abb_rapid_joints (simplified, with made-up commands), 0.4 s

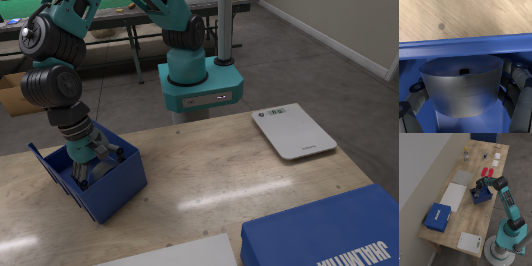R joints 39 42 95 -17 39 24, 478 -275 928, 18 14 -97, 62 -79 0, 78, tips 0 -49 122, 19 45 123, 0 43 123, -19 40 123. Camera 869 -121 1360, -74 13 -66, 22 97 -5
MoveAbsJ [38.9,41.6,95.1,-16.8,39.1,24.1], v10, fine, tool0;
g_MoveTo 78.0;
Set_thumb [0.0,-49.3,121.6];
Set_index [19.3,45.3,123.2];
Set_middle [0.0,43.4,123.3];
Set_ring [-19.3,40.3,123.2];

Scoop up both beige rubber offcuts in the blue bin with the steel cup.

MoveAbsJ [38.8,42.1,95.6,-16.2,38.0,23.6], v20, fine, tool0;
g_MoveTo 63.5;
Set_thumb [0.0,-13.3,117.7];
Set_index [19.3,26.3,122.9];
Set_middle [0.0,24.4,122.9];
Set_ring [-19.3,21.7,121.9];
